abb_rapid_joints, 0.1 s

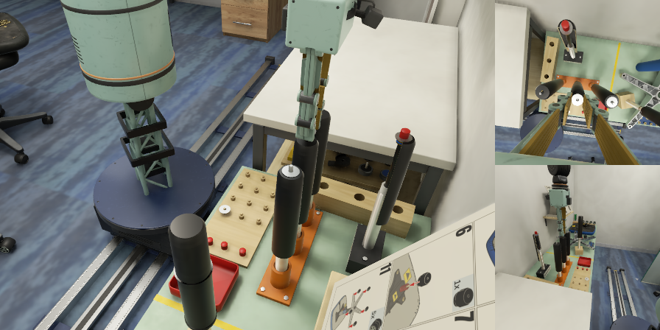R joints 79 44 108 0 27 -28, 171 -729 393, 0 0 -100, -78 -63 0, 30. Torso joints 218. Base. Camera -213 -1197 799, 36 67 -65, 88 -48 0
MoveAbsJ [79.0,44.5,108.2,0.0,27.5,-27.7], vmax, fine, tool0;
g_MoveTo 29.6;
Set_torso [217.9];
Set_base [0.0,0.0,0.0];

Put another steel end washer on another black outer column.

MoveAbsJ [79.1,45.0,108.2,0.0,26.9,-27.7], vmax, fine, tool0;
g_MoveTo 21.2;
Set_base [0.1,0.1,0.0];
